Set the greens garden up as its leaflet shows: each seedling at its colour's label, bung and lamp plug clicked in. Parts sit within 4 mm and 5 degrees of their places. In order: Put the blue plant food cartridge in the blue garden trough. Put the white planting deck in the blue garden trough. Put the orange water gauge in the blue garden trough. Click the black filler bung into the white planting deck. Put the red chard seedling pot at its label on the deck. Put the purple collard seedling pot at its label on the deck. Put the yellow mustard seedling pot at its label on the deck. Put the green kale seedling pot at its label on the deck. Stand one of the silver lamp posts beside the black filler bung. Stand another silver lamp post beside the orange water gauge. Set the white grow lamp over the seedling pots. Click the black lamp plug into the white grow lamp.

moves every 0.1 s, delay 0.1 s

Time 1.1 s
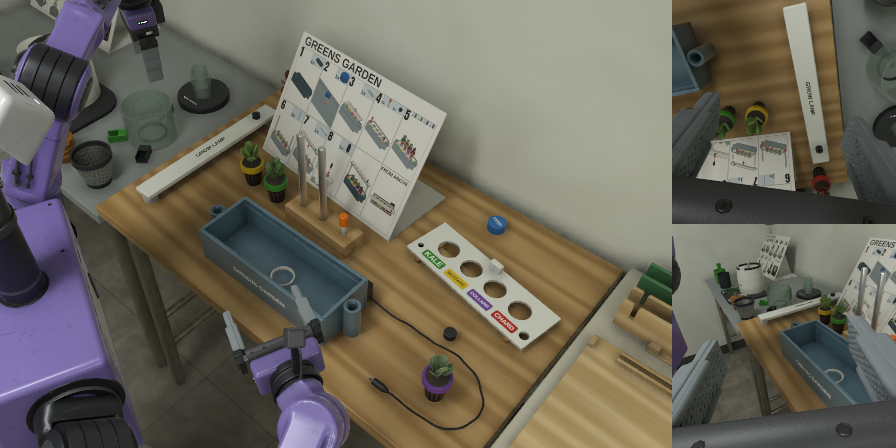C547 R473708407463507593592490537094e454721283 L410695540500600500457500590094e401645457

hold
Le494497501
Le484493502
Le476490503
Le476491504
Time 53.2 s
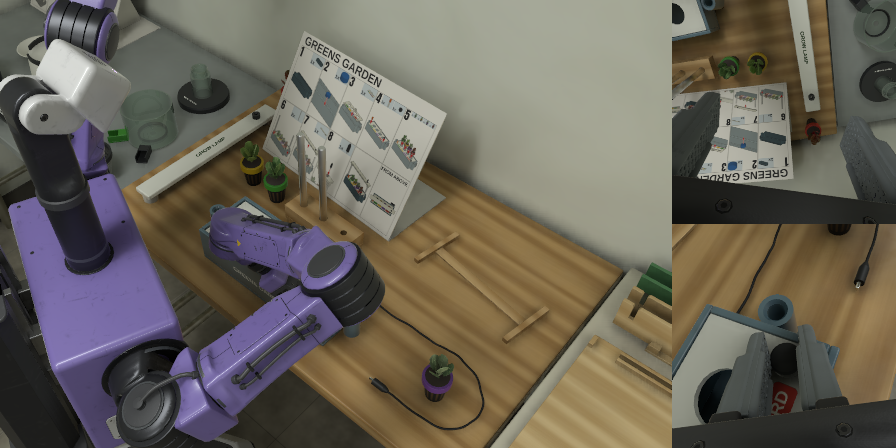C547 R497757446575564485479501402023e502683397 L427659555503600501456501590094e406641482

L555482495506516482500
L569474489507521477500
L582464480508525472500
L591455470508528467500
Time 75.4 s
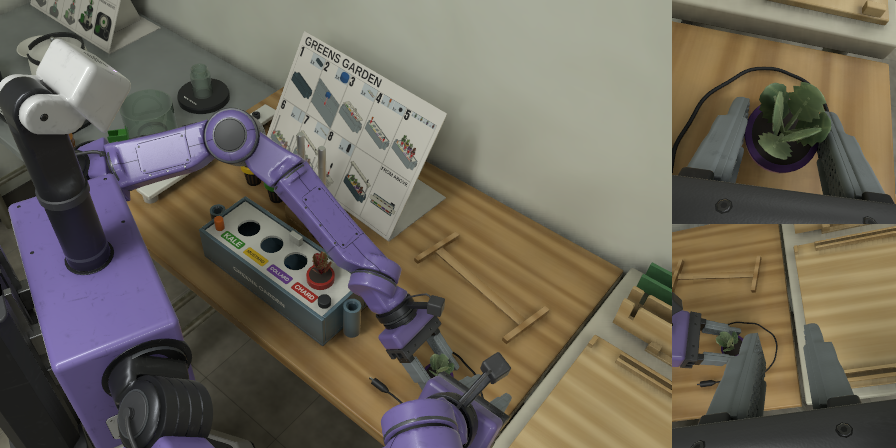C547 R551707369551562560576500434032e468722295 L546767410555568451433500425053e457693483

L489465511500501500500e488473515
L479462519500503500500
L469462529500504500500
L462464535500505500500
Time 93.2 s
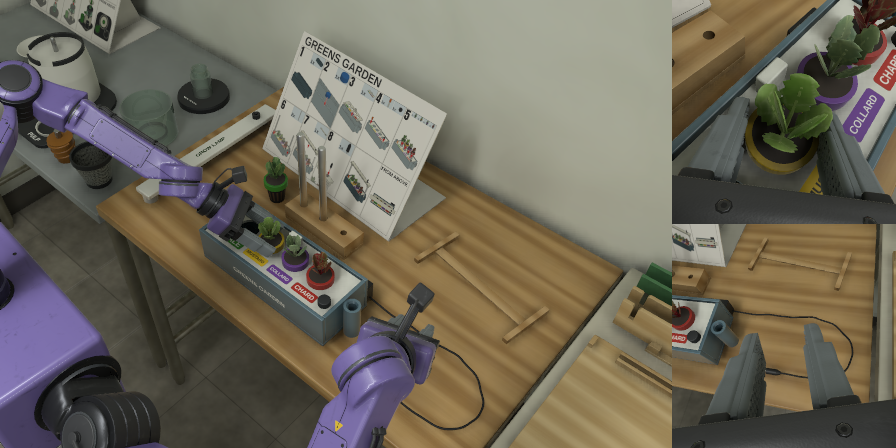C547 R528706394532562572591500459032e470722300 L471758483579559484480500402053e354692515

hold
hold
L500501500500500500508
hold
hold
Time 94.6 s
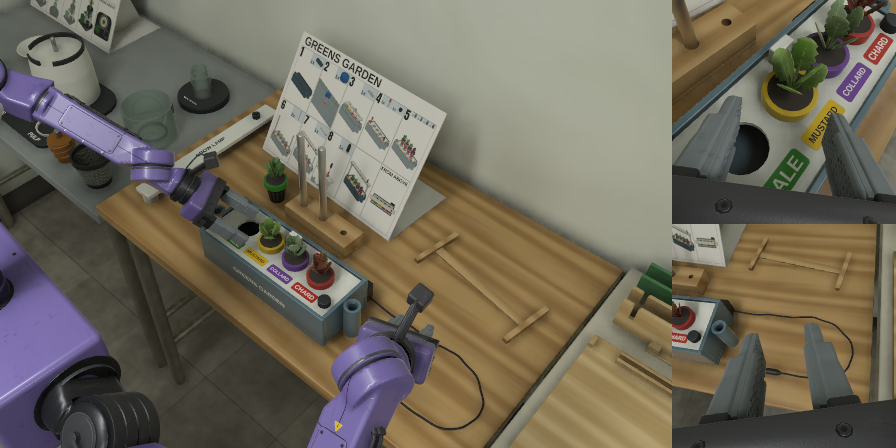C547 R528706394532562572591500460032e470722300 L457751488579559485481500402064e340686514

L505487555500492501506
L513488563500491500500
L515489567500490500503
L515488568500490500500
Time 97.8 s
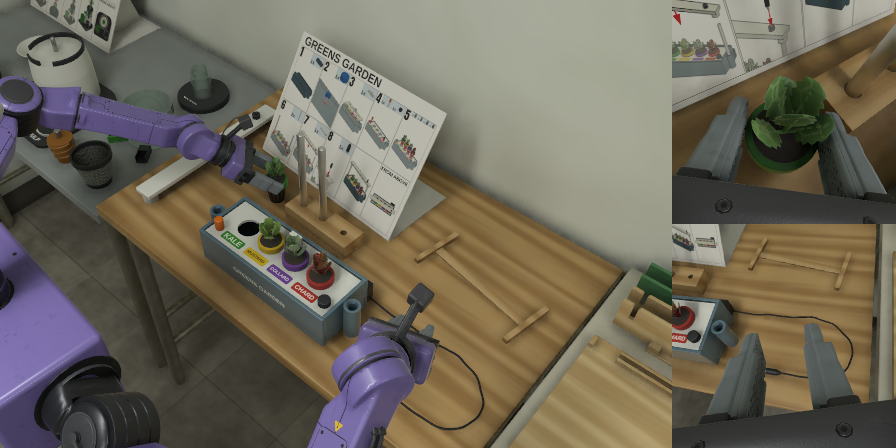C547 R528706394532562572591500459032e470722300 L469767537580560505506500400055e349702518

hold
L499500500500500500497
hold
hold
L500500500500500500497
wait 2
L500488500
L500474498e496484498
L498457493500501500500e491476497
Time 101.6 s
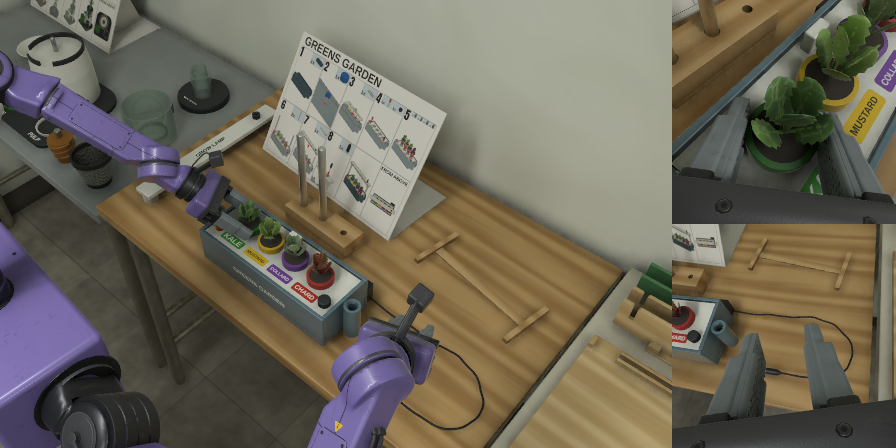C547 R528706394532562572591500459032e470721300 L459758494579559484480500402053e344683513

hold
hold
hold
L495498501
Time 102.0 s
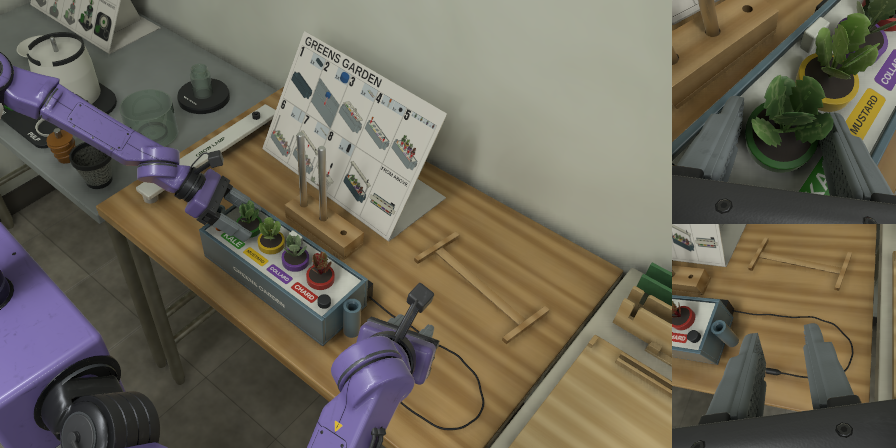C547 R528706394532562572591500459032e470721300 L458758494579559484480500402061e343683513

L485494503e485493497
L476489505e468501499
L469485506e455512501
L469480506e452516500
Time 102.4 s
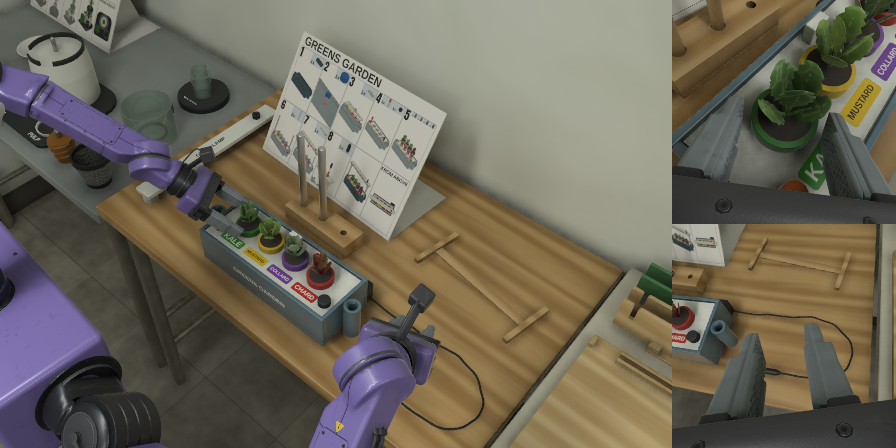C547 R528707394532562572591501459032e470722300 L453756495579559485481500402061e339682513

L475474505
L487464505500498500497
L501454507500495500500
L516447509500492500500
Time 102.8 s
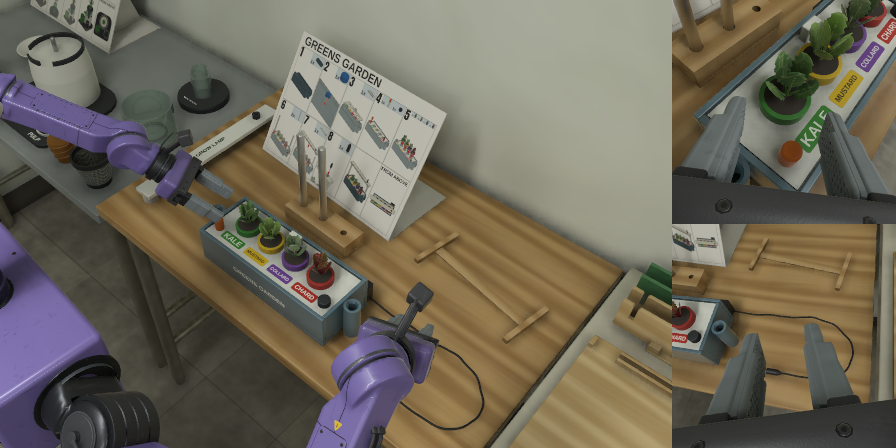C547 R528706395532562572591500460032e470721300 L445746497579559485482500402058e324686512

L530447511500489500500
L540450512500487499497
L546453512500486498500
L549456513501485498497e546459478
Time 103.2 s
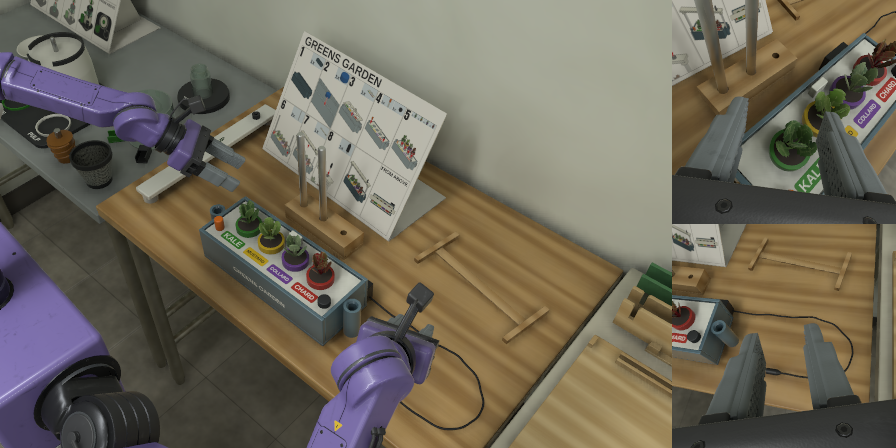C547 R528706394532562572591500459032e470721300 L455728501581559496495500400055e328676509

L552459513501485498500e550462474
L554464514501484498497
L557469515501483498500
L554478515501483498497
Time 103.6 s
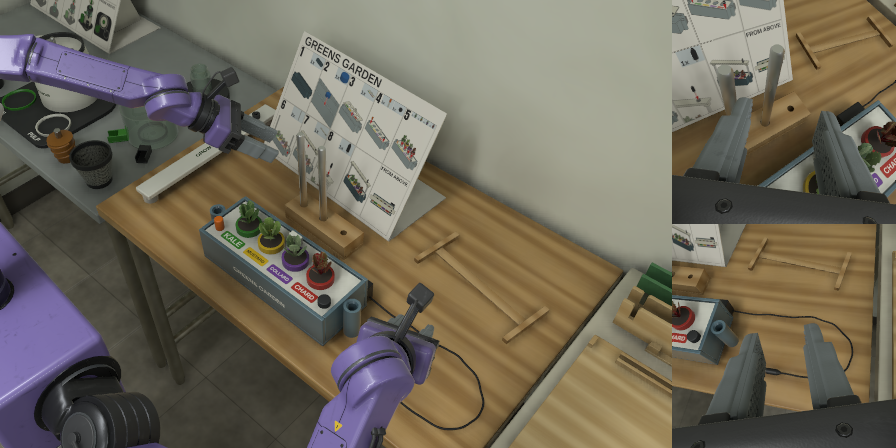C547 R528706394532562572591500459032e470722300 L473715506581558511513500401049e345664501

L548487513501485498500
L536500510500488498497
L522511507
L511516504500496499500
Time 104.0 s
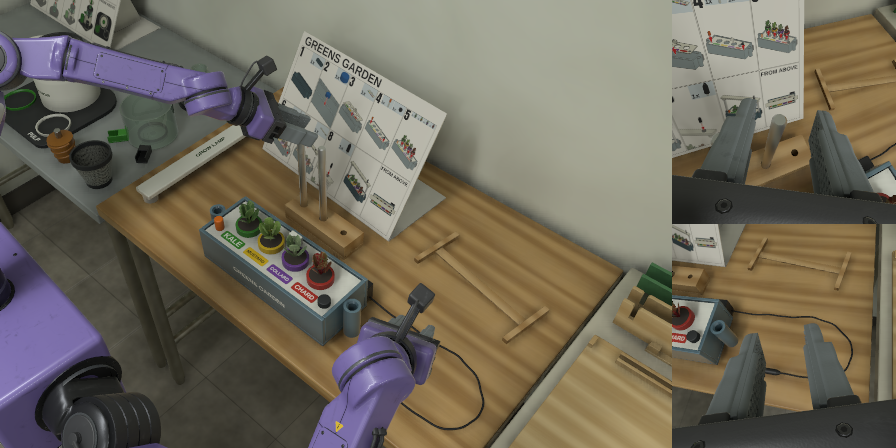C547 R528707394532562572591500459032e470722300 L489711509579557524529500404043e363660492

hold
hold
hold
hold
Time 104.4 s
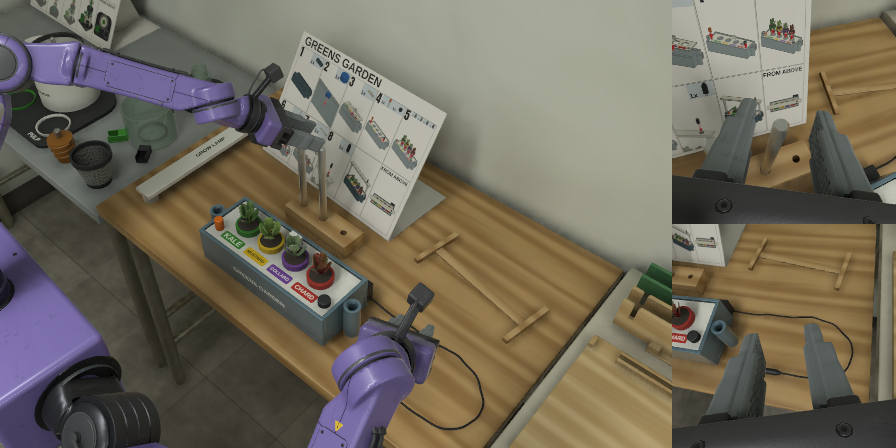C547 R528706394532562572591500459032e470722300 L491715510579556526532500405043e368660490

L502509501501500500500
L504519501
L506529501501500499500
L507532502500501499493
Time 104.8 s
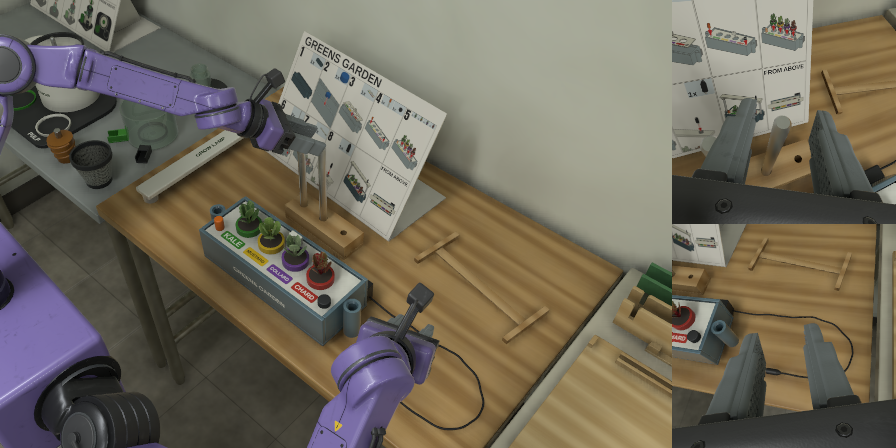C547 R528706394532562572591500459032e470722300 L492718510579556526532500405043e369660490

L506531502e516507497
L505526502500500500492e513508500
L504519501
L503514501
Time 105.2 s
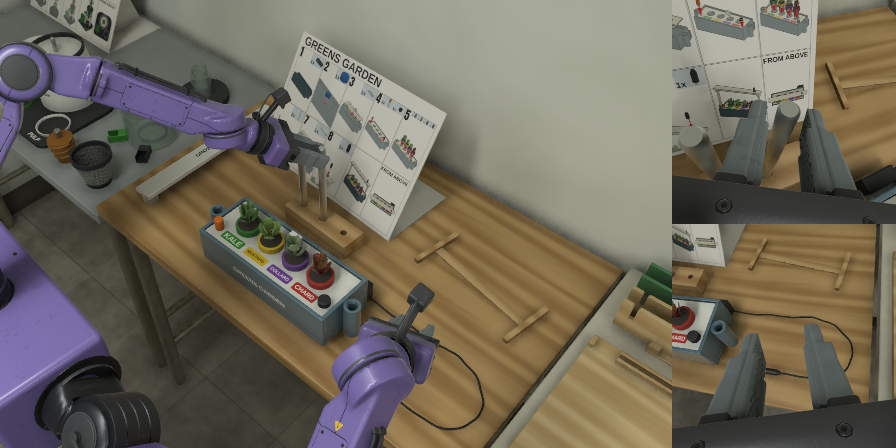C547 R528706394532562572591500459032e470722300 L494729511579555526531500405028e374663489

hold
hold
hold
hold
L500500500500500500472
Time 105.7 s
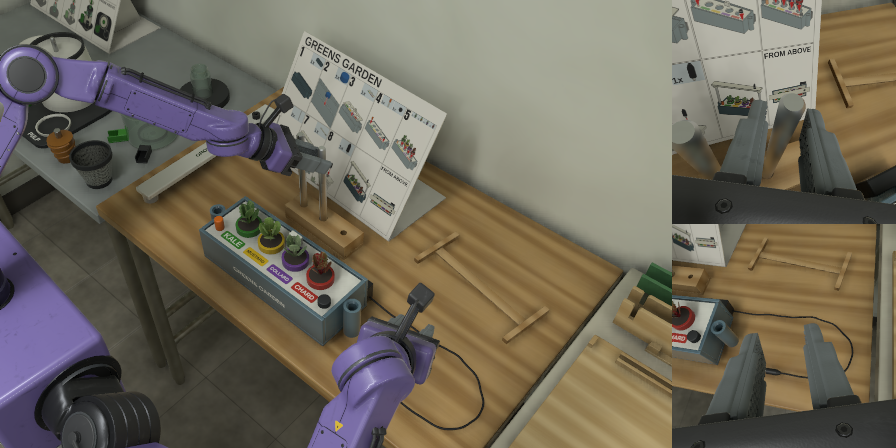C547 R528706394532562572591500459032e470722300 L495731511579555526531500405028e376665490

hold
hold
hold
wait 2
L500489500
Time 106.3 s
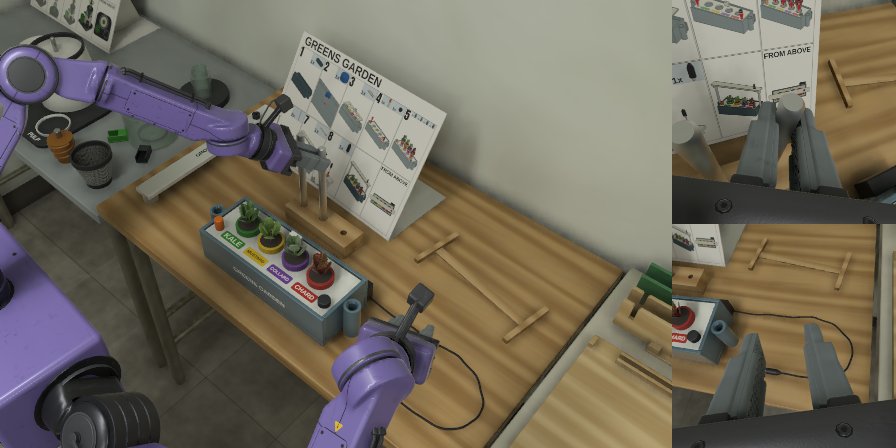C547 R528706394532562572591500459032e470722300 L495731511579555526531500405015e376665490

L500478500
L500467500
L500463498
L504462492500502500500
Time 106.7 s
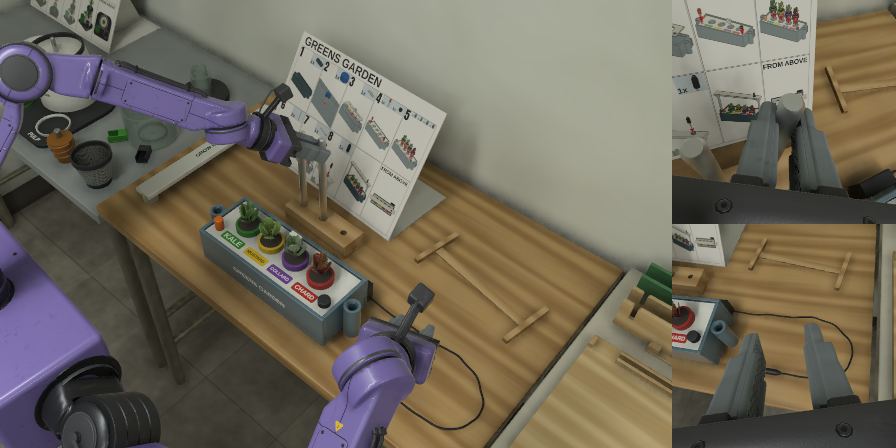C547 R528706394532562572591500459032e470722300 L495724511579555527531501405015e375662488

L510465484500505500500
L519474470500508500500
L526483456500511500500
L529488445500513500500
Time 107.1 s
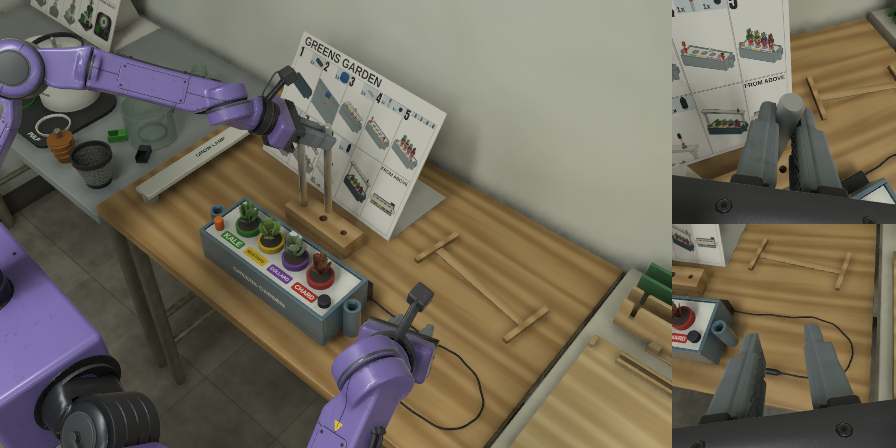C547 R528706395532562572591500459032e470722300 L499713504580556522526501403015e373662489

L527489439500515499500
L522489437500515499500e517506491
L517489435500515499500e516505490
L512489433500515500500e513503490
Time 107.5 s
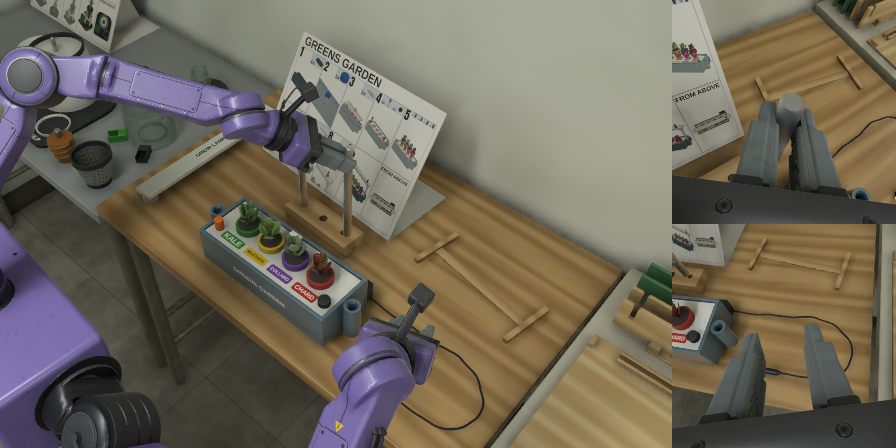C547 R528707394532562572591500459032e470722300 L508709484583555508509501400015e379665487

L508489433500515500500e511502491
L503490433499515500500e509500491
L498492436499515499500
L495498444500513500500
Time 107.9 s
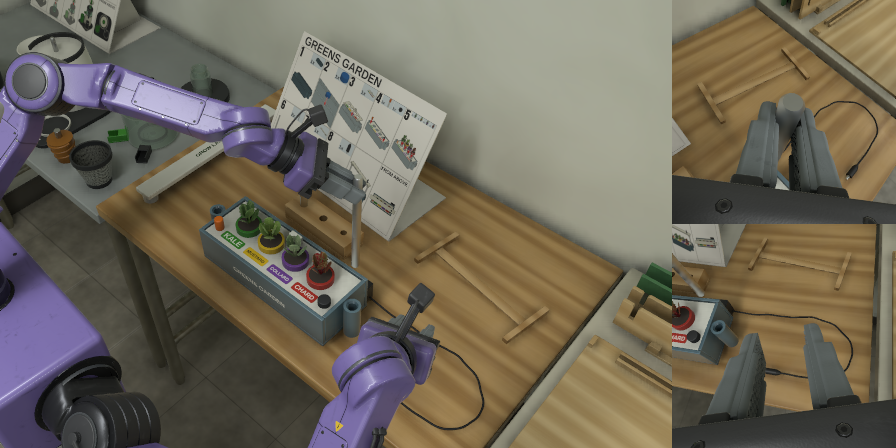C547 R528706394532562572591500459032e470722300 L511706460583556493491501400015e384665484

L494505457500510500500
L496514472500506500500
L498519486
L499516495
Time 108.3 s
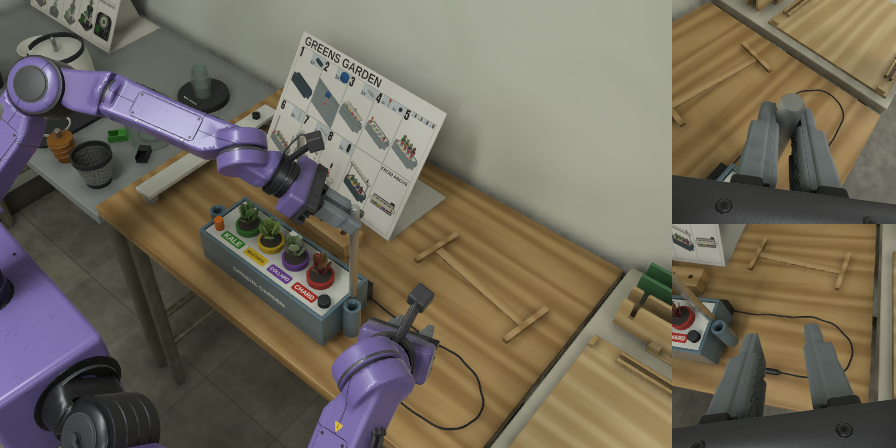C547 R528706394532562572591500459032e470722300 L509708446582555484480501402015e385665481

hold
hold
hold
hold
L499505500
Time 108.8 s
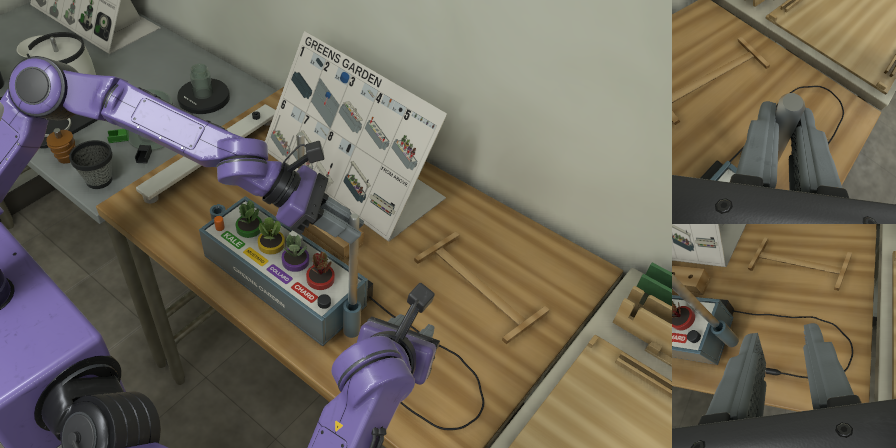C547 R528706394532562572591500459032e470722300 L509711445582555484480501402015e386665481

L499509500499501500500
L499512500
L500512501
L500517501
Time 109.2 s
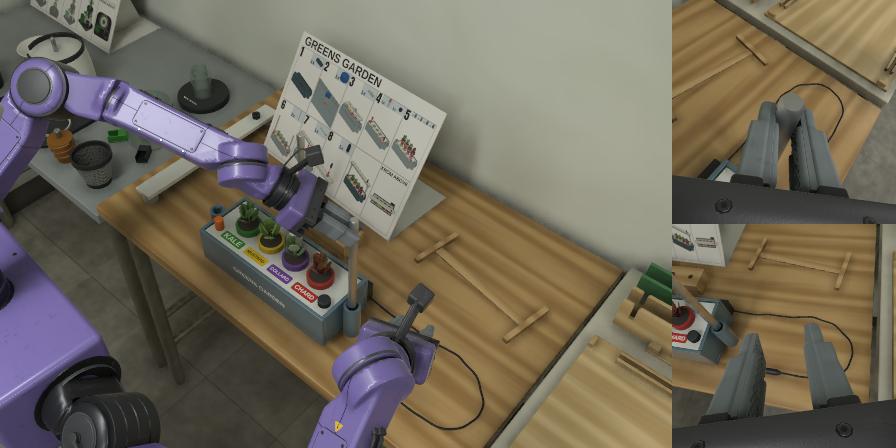C547 R528706394532562572591500459032e470722300 L509713445582555483479500402015e386666481

L499524500
L499529499e506498489
L499530500
L500525500
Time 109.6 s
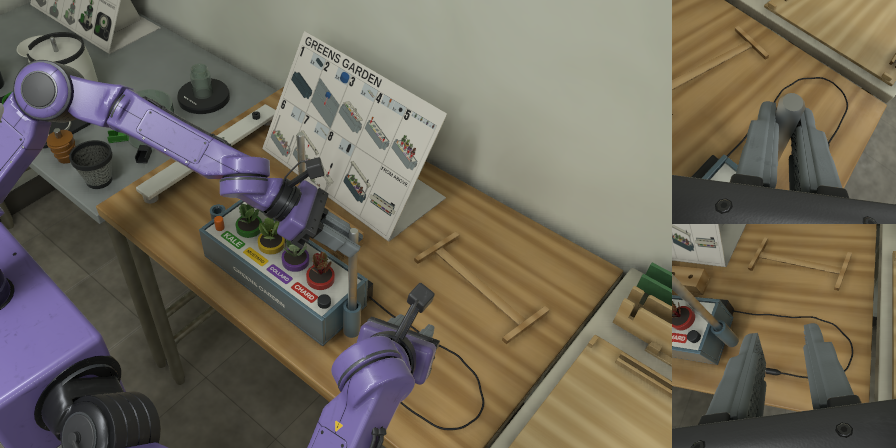C547 R528706394532562572591500459032e470722300 L509721445582555482479500402015e388667480

L499518501
L499510500
hold
hold
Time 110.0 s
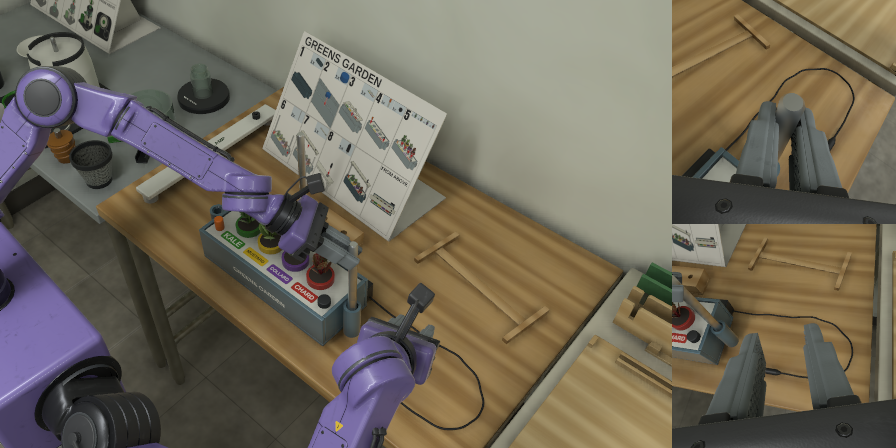C547 R528706394532562572591500459032e470722300 L509728445581555482479500402015e389666476

hold
L500500500500500500517
hold
hold
